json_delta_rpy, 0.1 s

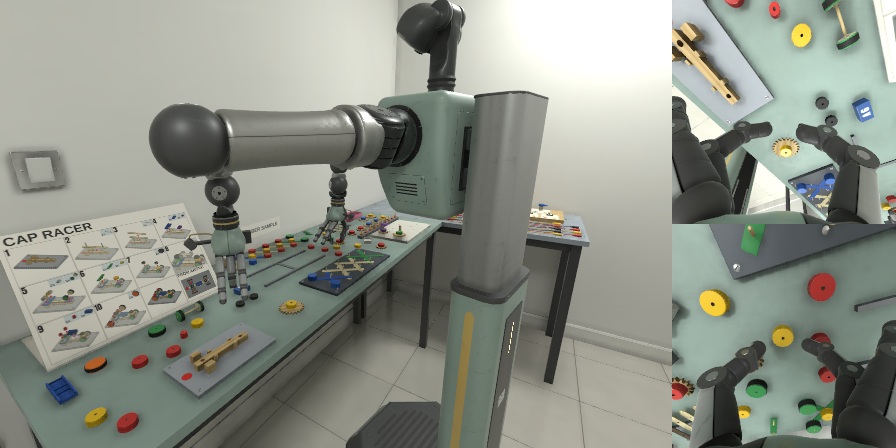R 550 -130 43, 0 4 -100, -1 100 4, 41, tips 0 -31 145, 23 103 129, 0 28 146, -23 103 129. L 345 439 112, 0 -1 -100, 90 -43 0, 24, tips 0 22 129, 23 -102 129, 0 -20 131, -23 -102 129. Base. Camera -343 751 460, 69 -67 -27, -70 -71 -1

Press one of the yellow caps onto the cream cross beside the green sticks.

{"right": {"position": {"x": 0.4, "y": -0.9, "z": -8.6}}}
